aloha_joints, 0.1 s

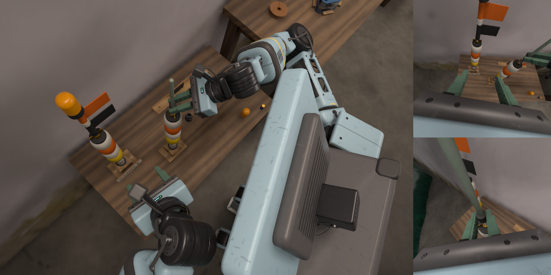R joints 124 51 -68 127 68 -69 -135, 533 -122 1059, 67 45 -59, 56 -83 1, 19. L joints 128 35 -52 123 77 -100 -124, 482 101 1127, 63 -31 -71, -44 -90 0, 60. Torso joints 329. Base. Camera 390 144 1698, 3 -33 -94, -89 -44 13
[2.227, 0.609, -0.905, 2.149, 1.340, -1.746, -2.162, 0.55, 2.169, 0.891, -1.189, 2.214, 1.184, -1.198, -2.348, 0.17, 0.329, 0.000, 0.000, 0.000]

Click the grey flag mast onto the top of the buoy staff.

[2.227, 0.609, -0.905, 2.149, 1.340, -1.746, -2.162, 0.55, 2.158, 0.894, -1.193, 2.220, 1.171, -1.192, -2.344, 0.00, 0.329, 0.000, 0.000, 0.000]
